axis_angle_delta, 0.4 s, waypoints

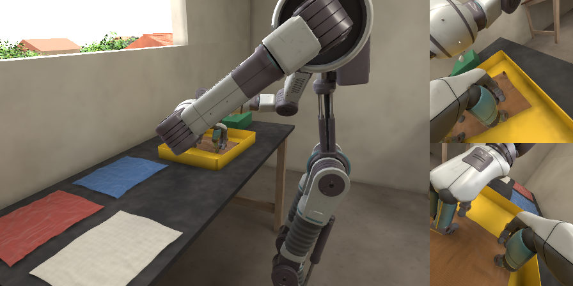R 559 -339 27, -1 1 -100, 26 97 0, 29, tips 21 33 153, 30 83 155, 5 82 155. L 418 -289 26, 0 1 -100, 27 96 1, 23, tips 21 -36 153, 30 -79 155, 6 -79 154. Base. Camera 22 1040 565, 28 -90 -35, -96 -29 -3

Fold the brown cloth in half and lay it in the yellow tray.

right position: 0.0 0.0 -0.6; rotation: -0.36 -0.73 0.58 0.8; thumb: 0.0 0.0 0.0; index: 0.0 0.0 0.1
left position: 0.0 0.0 -0.4; rotation: 0.09 -0.13 0.99 0.5; gripper: 2.2; thumb: 0.0 0.0 0.0; index: -0.1 0.0 0.0; middle: 0.0 0.1 0.0
base: 0.0 0.0 0.0
